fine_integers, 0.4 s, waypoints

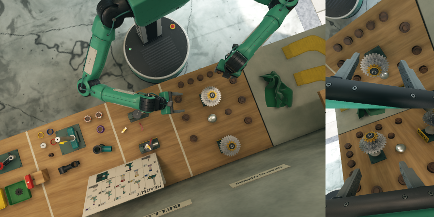R 575 -142 205, 30 75 -59, 93 -38 0, 77. L 553 123 246, 1 1 -100, 78 63 1, 80. Base. Camera 652 -293 1457, -8 4 -100, 48 88 0
57494,-14237,20534,-20101,-13466,-10218,7749,55272,12269,24605,13487,28303,160,7981,0,0,0

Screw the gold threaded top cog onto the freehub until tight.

57553,-14291,20496,-20100,-13460,-10219,7749,54976,12574,24671,13516,28359,155,7980,4,-8,3
